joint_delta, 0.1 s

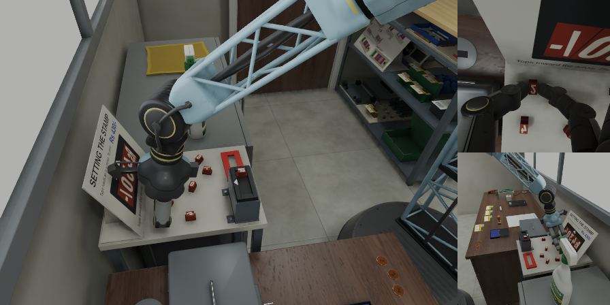R joints -7 69 -35 76 -129 -37 -121, 900 -198 28, 21 -9 -97, -22 -97 4, 10, tips 0 -19 176, 30 123 158, 0 15 179, -30 125 157. Torso joints 605. Camera 931 253 598, -30 -67 -68, -91 41 -1

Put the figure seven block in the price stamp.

R500500500500500500500490t500503498i500498501m500493497r500495504
